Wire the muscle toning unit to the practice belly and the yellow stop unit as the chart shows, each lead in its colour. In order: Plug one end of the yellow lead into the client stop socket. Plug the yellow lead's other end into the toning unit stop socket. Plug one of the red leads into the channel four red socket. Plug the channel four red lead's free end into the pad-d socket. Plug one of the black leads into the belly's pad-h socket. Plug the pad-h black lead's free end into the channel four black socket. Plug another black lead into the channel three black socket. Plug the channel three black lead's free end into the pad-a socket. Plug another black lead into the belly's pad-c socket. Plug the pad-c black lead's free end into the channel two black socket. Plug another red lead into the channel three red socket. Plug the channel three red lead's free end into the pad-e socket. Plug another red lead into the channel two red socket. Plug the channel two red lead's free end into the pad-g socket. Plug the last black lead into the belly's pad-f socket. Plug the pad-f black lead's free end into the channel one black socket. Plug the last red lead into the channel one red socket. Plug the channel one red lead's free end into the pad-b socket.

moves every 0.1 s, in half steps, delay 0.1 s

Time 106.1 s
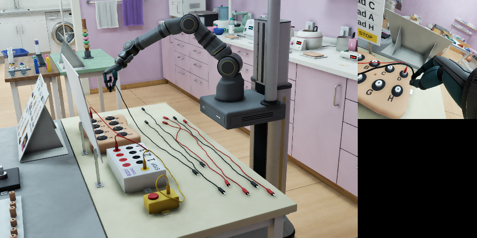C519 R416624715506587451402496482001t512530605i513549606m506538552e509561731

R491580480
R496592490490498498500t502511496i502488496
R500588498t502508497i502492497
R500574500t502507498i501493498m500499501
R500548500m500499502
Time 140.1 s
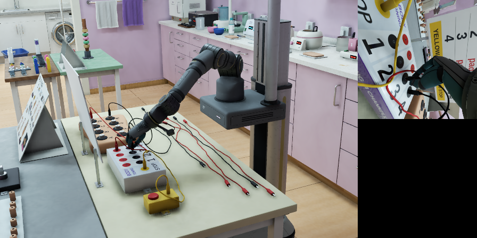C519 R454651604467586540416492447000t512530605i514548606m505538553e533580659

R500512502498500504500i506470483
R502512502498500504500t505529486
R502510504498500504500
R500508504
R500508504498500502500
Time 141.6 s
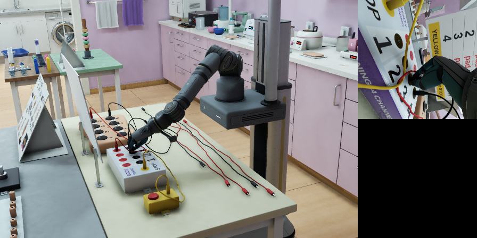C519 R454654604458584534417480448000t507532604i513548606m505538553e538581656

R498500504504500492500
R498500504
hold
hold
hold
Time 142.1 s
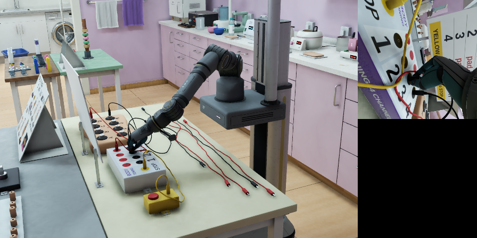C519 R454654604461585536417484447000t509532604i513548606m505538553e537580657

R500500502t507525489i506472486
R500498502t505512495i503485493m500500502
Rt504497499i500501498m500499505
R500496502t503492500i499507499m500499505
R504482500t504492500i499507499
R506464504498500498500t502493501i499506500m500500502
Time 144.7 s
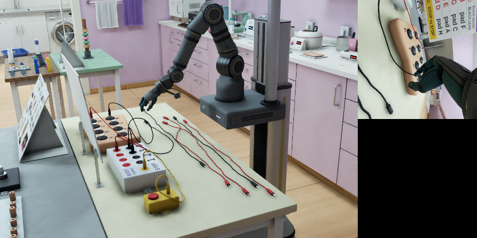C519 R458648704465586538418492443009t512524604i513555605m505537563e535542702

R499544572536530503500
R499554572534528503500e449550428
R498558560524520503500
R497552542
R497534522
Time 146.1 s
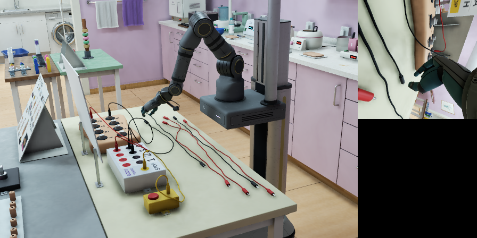C519 R458660719472574561409500458010t512524604i513555605m505537563e524553688

R489530516526498513500
R492546514528498511500
R494554510522498509500
R498548506
R500536504506500502500
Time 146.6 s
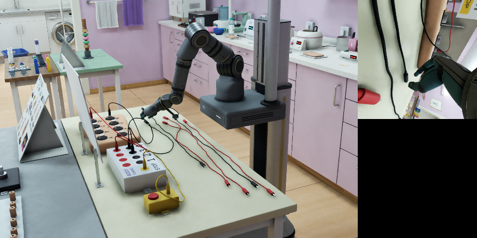C519 R456667722466561572410501457010t512524604i513555605m505537563e518566678

R500520502
hold
hold
hold
Rt500504500i500497500
hold
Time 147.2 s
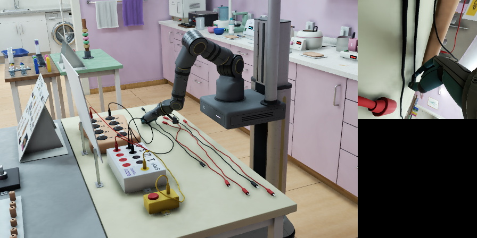C519 R456670722466560573410501457010t512523604i513555605m505537563e516568677

Ri500496500
Rt501504500i501496500
Ri501495500
Rt500503500i501494500
Rt500504500i501493499
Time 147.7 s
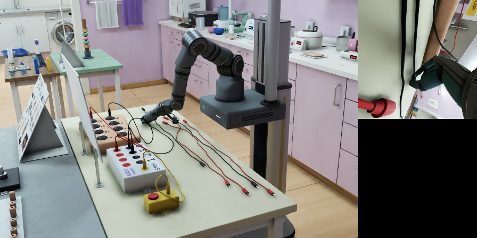C519 R456670722466560572410500457003t513529604i513553606m505537563e516568677

Rt500502500i501492499
Rt500503499i501493498m500500499
Rt501507497i502489496m500500497
Rt502512495i503485494
Rt501511496m500500497
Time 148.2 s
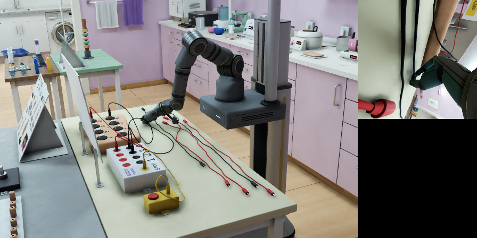C519 R456670722465560572410500457001t513530604i513550606m505537562e516568677

Rm500500497
hold
R500496500m500500497
R500480500
R496452494498500498500
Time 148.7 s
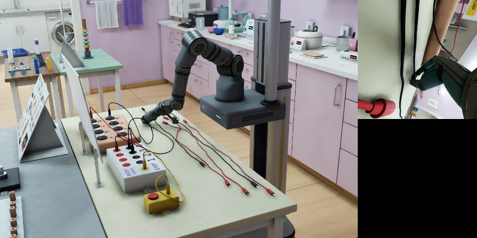C519 R456670722466560572410501457000t513531604i514550606m505537557e517568677

R493420482492498496500t501509497i501489496m500500498
R485396465480496493500t501506499i500493498m500500498
R480384451468494489500t501505499
R474384439457492484500t501507498i501492498
R469390429449492482500t501506498i501493498
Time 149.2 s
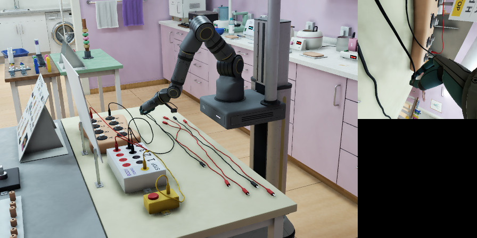C519 R454653716467569564411499455001t513529604i513549606m505537554e530548689

R463400417445492478500t501508498i501492498
R455406406443494476500t501509497i501491497
R450414394443496474500t502510497i502490497m500501499
R442420384445498472500t502511496i502489496
R434430376443500468500t501512495i502488495
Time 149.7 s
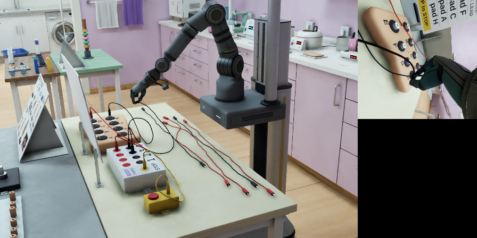C519 R446634696478592531412496452001t513530604i513549606m505538554e538541702

R427442371439504466500t501512496
R422458373433506462500
R418472379427508461500i502488496
R416486389423508461500
R414498399419508461500e388588498
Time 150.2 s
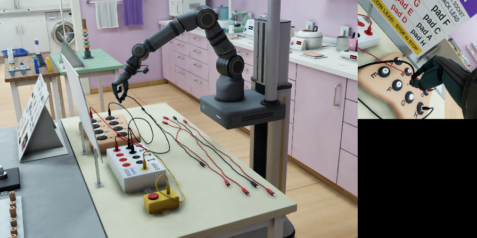C519 R432624669504599489410499457001t513530604i513549605m505538553e522549699

R417512413423508463500
R423524425431508470500
R436540444449508478500
R453558464468506487500
R473576481
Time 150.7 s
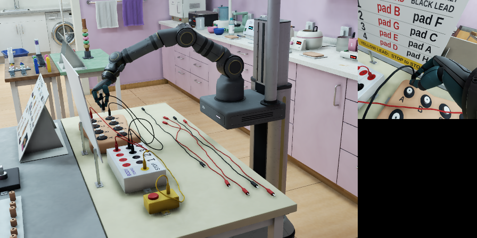C519 R417626651524581446408501461001t513530604i513549606m505538553e503569700

R488592494
R496588498t502510497i502490497m500500499
R498574502t501507498i501493498
R500548500t501505498i501494498m500499501
hold
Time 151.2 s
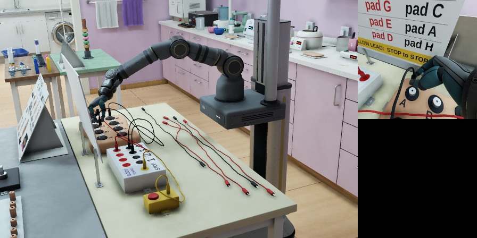C519 R415643649524578442407501462001t513530604i513550606m505538553e498578700

Rm500499502
hold
hold
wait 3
R502504502502500504500
R504508502506500508500
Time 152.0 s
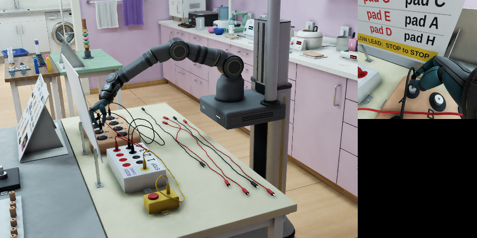C519 R415645649524578442407501462001t513529604i513549606m505537555e498578700

R504512502506500508500
R502512500
R500512500
R498512500
R500510500
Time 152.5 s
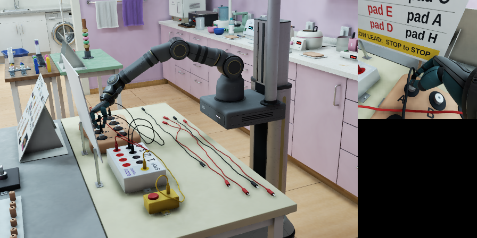C519 R415647649521580444407498462001t513529604i513549606m505537555e498578700

R500508502
hold
R500504502
Rt501507498m500500501
Rt501508498i501493498
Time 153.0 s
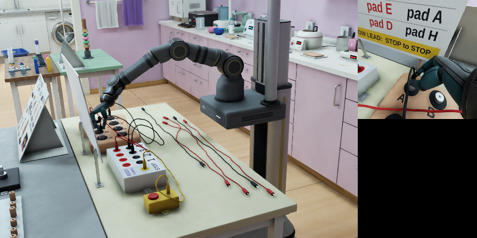C519 R415648650521580444407498462001t514529604i514549606m505537555e498579700

Rt501509497i501492497m500501499
Rt501510497i501490497
Rt501511496i502489496m500501498
Rt501512496i502488496
hold
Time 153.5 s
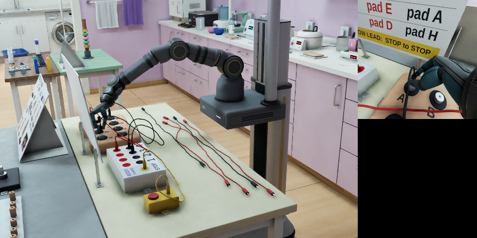C519 R415648650521580444407498462001t514530604i514549606m505538553e498579700

hold
R502506498t502519493i503481492
R502510498t503526488i505474487
R502512498i505473486
R500512500
R500512500
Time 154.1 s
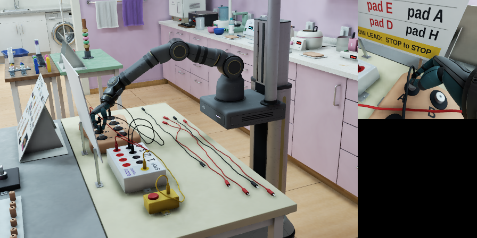C519 R416649649521580444407498462000t514531604i513549605m505538553e498579700

hold
R502508500
R502508500
R502512500
R502518500
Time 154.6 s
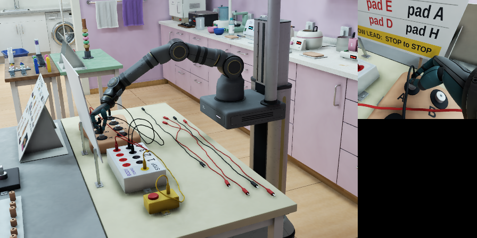C519 R416650649521580444407498462000t514531604i514549606m505538553e498579700

R502522500
R502524500
R502526500
R502522500
Rt500525488
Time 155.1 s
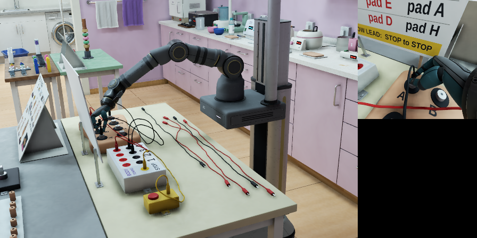C519 R416652650520580444407497462000t515531604i514549606m505538553e497580701

R502516500
R502510498
R500504498
hold
hold
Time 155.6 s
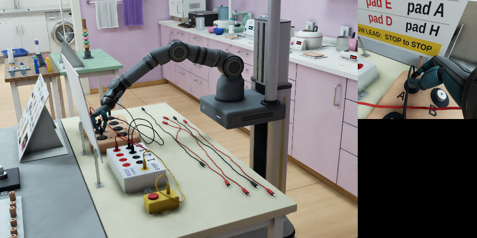C519 R416651650521580444407498462000t515531604i514549606m505538553e497580701

hold
R500502500500500500500t500519492i503479491
R500500500t500507498i501492498
R500498500t500499500i499500500
R500496500t500499500i499501500
R500484506t500498499i500502499
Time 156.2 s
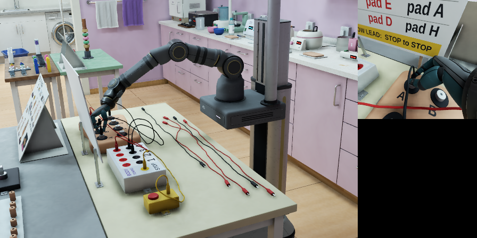C519 R416651650521580444407498462003t514529604i513551606m505538553e498580701

R499468518502500502500i500502499
R506442548514502506500t500496500i500504499m500500501
R517426581532504511500t499496501i499503500m500501503
R534428615553506518500t499496501m500500504e572386491
R547444640571508523500m500499506
